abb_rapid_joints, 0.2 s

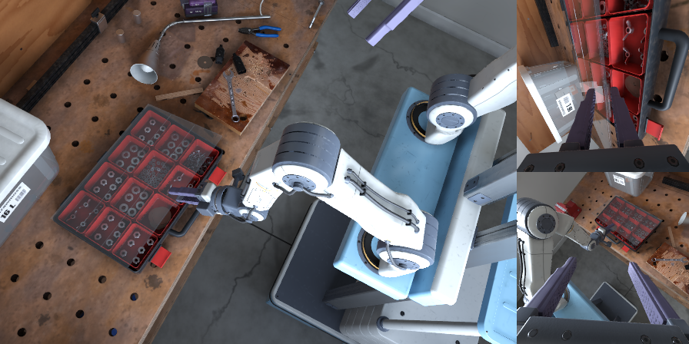R joints -7 -17 93 31 81 160, 560 -23 623, 30 55 -78, 54 -77 -34, 80. L joints 10 48 131 -2 -50 82, 773 264 133, 78 11 -62, -63 5 -78, 22. Torso joints 881. Camera 573 521 1124, 4 -39 -92, -89 -44 15
T_ROB_R: MoveAbsJ [-7.4,-17.4,93.1,31.2,80.6,159.6], vmax, fine, tool0;
T_ROB_R: g_MoveTo 80.0;
T_ROB_L: MoveAbsJ [9.8,48.0,130.9,-1.8,-50.5,82.4], vmax, fine, tool0;
T_ROB_L: g_MoveTo 22.5;
Set_torso [881.2];

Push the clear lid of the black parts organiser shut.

T_ROB_L: MoveAbsJ [10.5,55.1,131.3,-2.3,-57.5,82.0], vmax, fine, tool0;
T_ROB_L: g_MoveTo 22.4;
